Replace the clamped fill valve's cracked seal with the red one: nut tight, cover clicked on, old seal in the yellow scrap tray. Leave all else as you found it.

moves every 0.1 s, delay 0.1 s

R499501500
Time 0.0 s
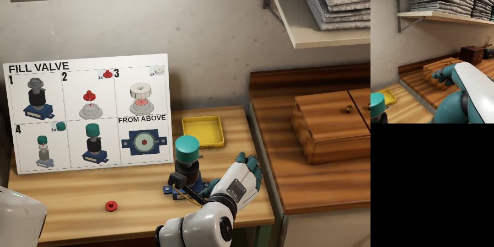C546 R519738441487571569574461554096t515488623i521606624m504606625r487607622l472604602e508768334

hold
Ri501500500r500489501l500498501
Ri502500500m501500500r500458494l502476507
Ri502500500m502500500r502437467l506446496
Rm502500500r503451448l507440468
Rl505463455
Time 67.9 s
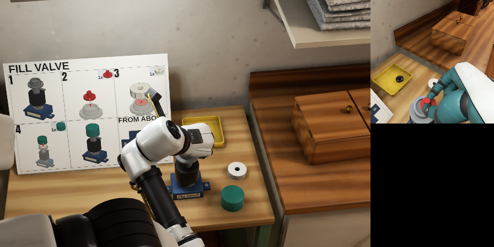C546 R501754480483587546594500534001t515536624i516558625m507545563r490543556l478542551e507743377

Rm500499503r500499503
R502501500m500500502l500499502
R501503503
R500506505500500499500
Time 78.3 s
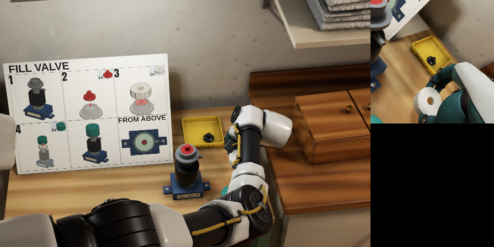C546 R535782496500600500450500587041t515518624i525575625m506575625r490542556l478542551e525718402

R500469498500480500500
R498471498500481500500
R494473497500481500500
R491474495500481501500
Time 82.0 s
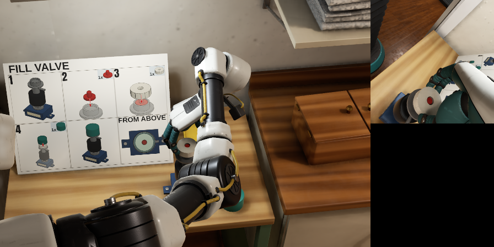C546 R501759483500600500404500473041t516519624i525575626m506575625r490543556l478542551e511714415

R501504499
hold
Rt503539486i496477494m499480494
hold
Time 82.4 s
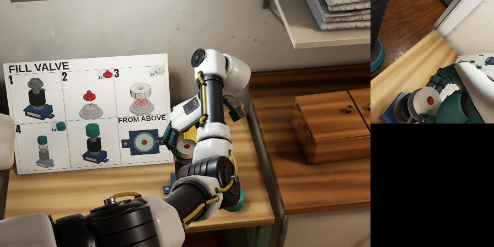C546 R501760483500600501404500473041t516519624i525575626m506575625r490543556l478542551e511714415

hold
R503502500500520500500
R503502500500541500500
R503502499500551500500
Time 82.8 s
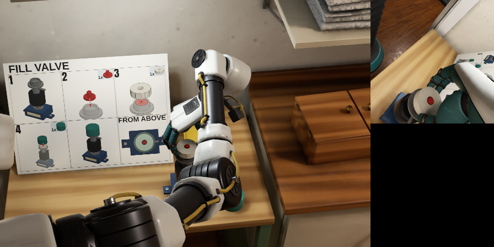C546 R501760483500600500400500490041t517519624i523576626m505574625r490543556l478542551e519717408

R503502499500551500500
R502502499500549501500
R502502499500547501500t501539486
R502502499500545501500
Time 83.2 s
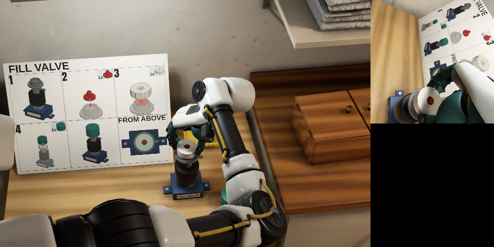C546 R501760483500600500417501556041t517519624i523575626m505574625r490543556l478542551e534718391

R501502499501545500500
R501502499501545500500
R501502500500547500500
R502502500500551500500
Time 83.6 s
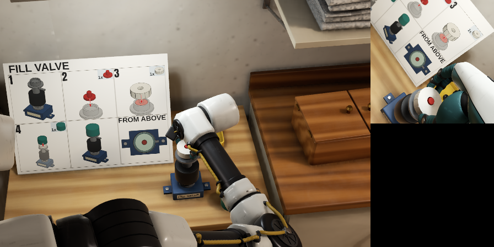C546 R501760483500600500465500594041t516519624i523575626m505574625r490543556l478542551e532725383

R502502500500555500500
R502501500500557500500
R502501500500560500500
R502502500499561499500
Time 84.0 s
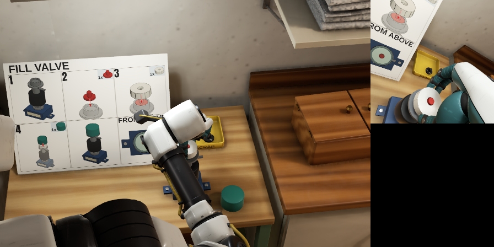C546 R501760483499600500540500592041t516518624i523574626m505573625r490543556l478542551e507739387

R501502500499560499500
R501501500499560500500t502541486i498480494m501483494
R501501500499558500500t502533491i499484496m501486495
R501501499499546499500t501513498i499494499m500494499
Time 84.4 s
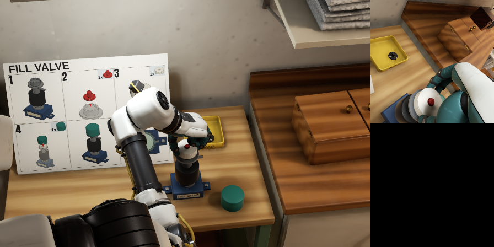C546 R501761483499600501595501532042t513517624i524573625m506574625r490543556l478542551e486737401

R501501499500530499500t503499500i499501500m499500500
R501501499500516500500t503497500i499504500m499502500
R501501499500504500500t503496500i500505500m499504500
R501502499500480500500t502492500i500511500m500510500r500499502l500500502
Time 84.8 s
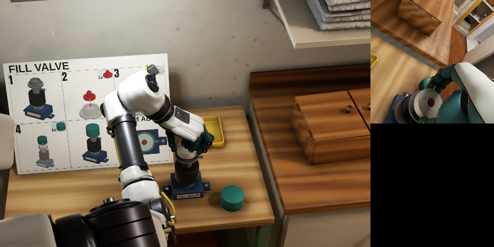C546 R501761483500600501600500495047t514514624i523576625m505576626r490543556l478542551e482733406

R501502499500457500500t501495500i500507500r500498506l501498505
R502501499500445500500t500498500i500503500m501504500r500499504l500499503
R502499499500441500500t500502500i500499500r500497504l501498505
R502500499500441500500r500498504
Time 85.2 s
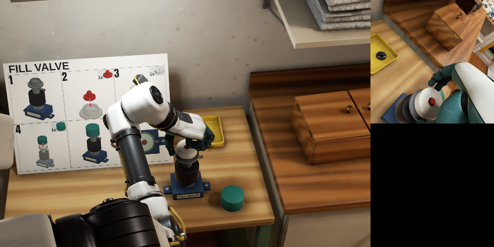C546 R501761483500600500586500551060t515509624i523584625m506584626r490541560l478540555e493740393

R502500499501440500500
R502500500501440501500l500500502
R501500499500440501500r500500502
R501500499500444501500
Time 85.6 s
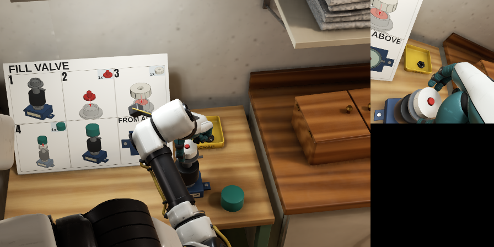C546 R501761483501600500520500598058t515510624i523583625m506583626r490539564l479539559e521734384

R501500499501448502500r500501501
R502500500501451502500
R502499500500454501500
R502499500500456501500
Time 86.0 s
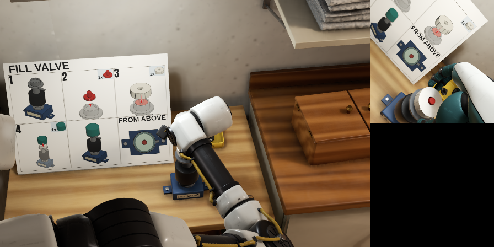C546 R501761483501600500450500586058t515510624i523583625m506583626r490540566l479539560e535720386

R502500500500456501500
R503500500500455501500
R502500500500453501500
R501500500500451500500
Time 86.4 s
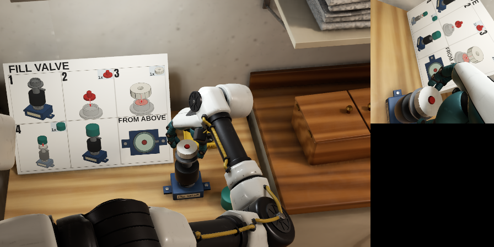C546 R501761483501600500409501541058t515510624i523583625m506583626r490540566l479539560e528718398

R500500500500450500500t500505500i500495500m500495500
R500499498500459500500
R500500497499472500500t500505500i500495500m500495500
R502501497499486500500t500504500i500495500m500494500
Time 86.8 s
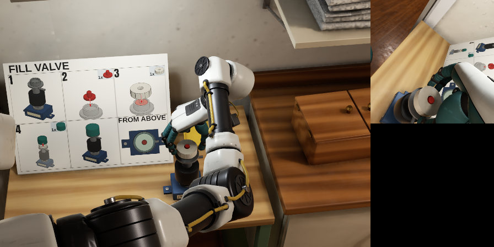C546 R501761483500600501402500480050t515514624i523579625m506579626r490540566l479539560e513715414

R502501499500499500500t500504500i500495500m500494500
R503501500500520499500t500499500i500498500m500494500
R503501500500539499500t501513498i500494499m500493498r500500499l500500499
R503501499500549500500t502528493i499486497m500487495r500500497l501500497
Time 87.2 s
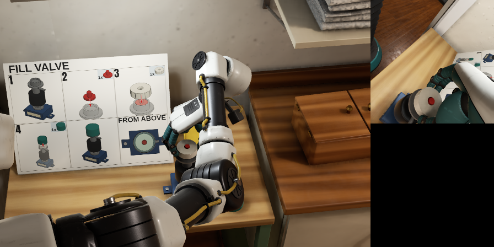C546 R500761483500600500401500490046t515515624i524576626m506576626r490540566l479539560e518717408

R503501499500552501500t503539487i498480495m499481492
R503501498500550501500t503537488m499480493r500500497l501501497
R502500498500548501500t504538487i497478494m499478492r500500497
R502500499500546501500l500500498
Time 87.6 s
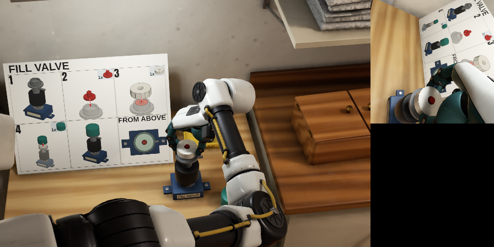C546 R501761483501600500417501556042t515519624i524576625m506575625r490540562l479540556e534718391

R502500499501545501500r500500497l500500498
R501500499501545500500
R501500499501546500500m500479493r500501497l500501498
R502500499500550500500
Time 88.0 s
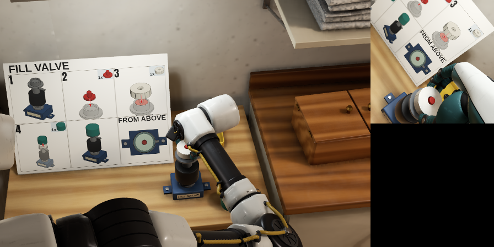C546 R501761483500600500466500594042t516519624i523576625m505575625r490540559l479540554e532725383

R502500499500554500500
R502500500500558500500r499501499l500501498
R502500500500559499500
R501500500500559499500
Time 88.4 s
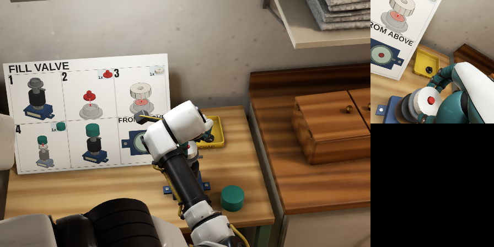C546 R501761483499600500541500591042t517518624i523575625m506574625r490541557l478541552e507740386

R501500500500559499500t502540486i498479495m500481493r500501499
R501500500499560500500
R501500500499557500500t501532491i499483497m500485495
R501500500499545499500t501513498i499494499m500494498
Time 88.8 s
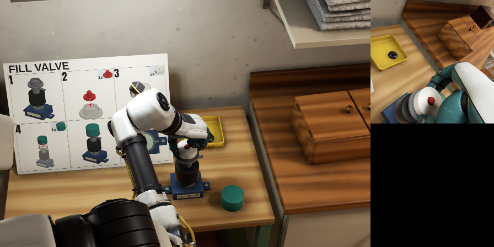C546 R501761483499600500595501531042t515518624i524575625m506574625r490542556l478542551e486737400

R501500500500529499500t502499500i499501500m500501500r500499501
R502500499500515500500t502497500i499503500m500502500
R502500499500503500500t502496500i500505500m500504500
R502501500499480500500t501492500i500510500m500509500r500499502l500499501
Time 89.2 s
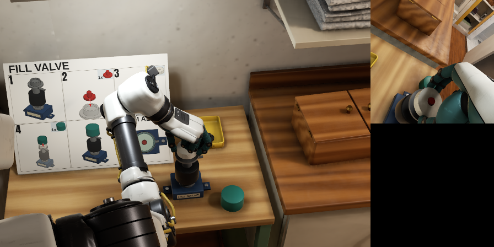C546 R501761483500600501600500494048t515514624i523577625m506576626r490541557l478542551e482734406

R502502500500457500500t500494500i500506500m500506500r500499506l500498505
R502501499500444500500t499498500i500502500l500499504
R502500498500441500500t499501500l500500504
R502500499500441500500t499502500r500500502l501499504
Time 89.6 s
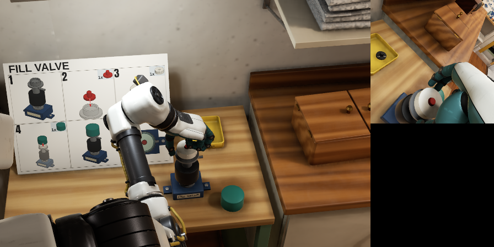C546 R501761483500600500586500551060t515509624i523584626m506583626r490540562l478540555e494741393

R502501500501441500500r500500502
R502501499501440501500t500501500r500500502l501499503
R501500499501440501500r500500502
R501500499500444501500
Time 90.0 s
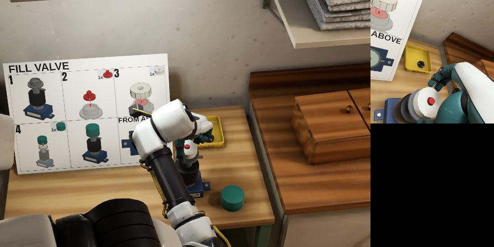C546 R501761483501600500520500598058t515510624i523583626m506583626r490540565l479539559e521734383

R501500499500447501500r500500501
R501500499500451502500
R502499499500454502500
R502500500500456501500
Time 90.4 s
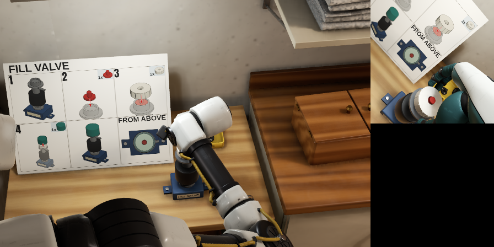C546 R501761483501600500450501587058t515510624i523583626m506583626r490540566l479539560e535720386

R502500500500455501500
R502500500500454501500
R502499500500453501500
R501500500500451501500
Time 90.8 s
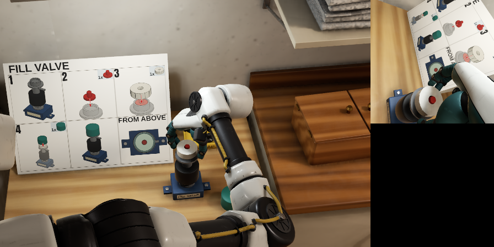C546 R501761483501600500409501540058t515510624i523583626m506583626r490540566l479539560e528718398

R500500500500450501500t500505500i500495500m500495500
R500500499500459500500
R500500498500472500500t500505500i500495500m500495500
R501501498500487499500t500504500i500495500m500495500
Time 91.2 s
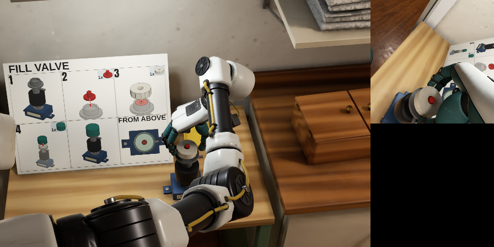C546 R501761483500600501402500480050t515514624i523579626m506579626r490540566l479539560e513715414

Rt500504500i500495500m500495500
Rt500499500i500495500m500498500
R502500499499500500500t500508499i500496499m500496499
Rt501523495i499489498m500489496r500500498l500500498
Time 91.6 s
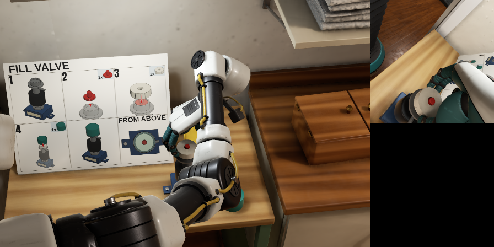C546 R500761483500600501404500473046t515515625i524576626m506576626r490540566l479539560e511715415

R503501499500500500500t503537489i498483496m500482494r500500497
R503501499501511500500t503539487i498481495m500481493r500500497l501500497
R503501500500530500500t503539487i498479495m499479493r500500497
R503501499500545500500r500500497l501501497
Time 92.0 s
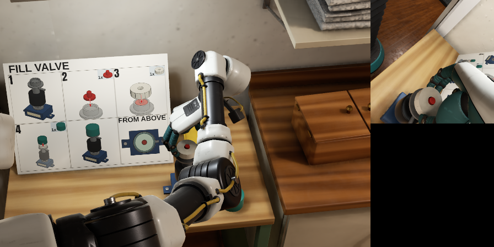C546 R501761483500600500401500483042t515518624i524575625m506576625r490540563l479539557e516717410

R503500499500551500500r500500497
R503501499500551500500r500500497l500500498
R502501499500548501500i498478494r500501497l500500498
R502500499501546501500
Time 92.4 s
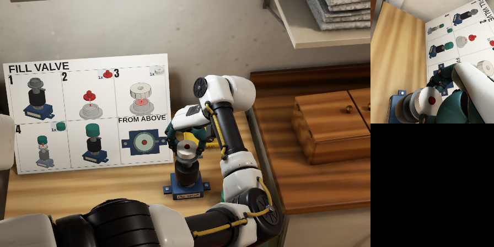C546 R501761483501600499413501549042t515519624i524575625m505575625r490540559l479539554e533718393

R502500499501545501500
R502500499501545500500r499501498l500501498
R502500499500546500500
R502500499500549500500
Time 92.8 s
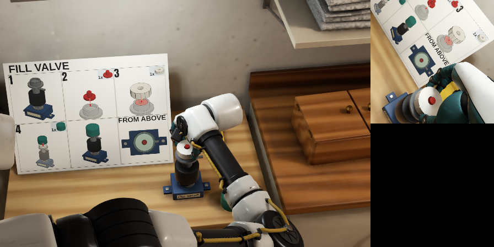C546 R500761483500600500458500591042t515519624i525575625m505575625r490541557l479540552e533723383

R502500500500552500500t505538487r500502499l500501499
R502500500500556500500
R502500500500558499500
R502500500500559499500
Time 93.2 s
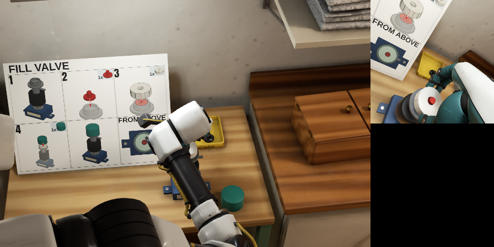C546 R501761483499600500531500595042t516518624i525574625m505574625r490543556l478541551e511739385

R502500500499559499500
R502500500499560499500
R502500500499560499500
R501500499500553499500t501523495i498489498m501489497
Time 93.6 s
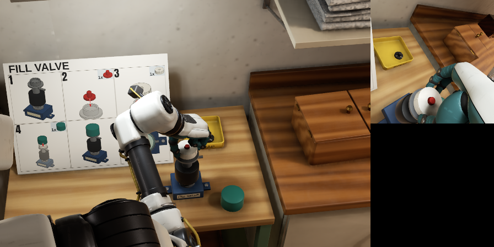C546 R501761483499600500591501541042t516518624i525574625m505574625r490543556l478541551e487739398

R502500499500538499500t500502500i500499500m500499500
R502500500500522500500t501498500i500502500m500502500
Rt501497500i500504500m499503500
R501501500500492500500t501492500i500509500m500509500r500499502l500499501
